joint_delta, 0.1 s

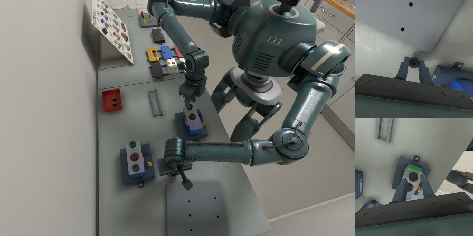R joints 104 20 -103 109 -81 78 163, 378 -25 132, 0 0 -100, -97 -24 -1, 32. L joints 80 23 -89 60 83 -84 -72, 585 162 34, -1 1 -100, 94 -35 -1, 24. Torso joints 406. Base. Camera 713 322 711, -35 -44 -83, -82 56 4

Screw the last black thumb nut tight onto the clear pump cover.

R523561519542522526416500 L530529510588511465556476 B500500500
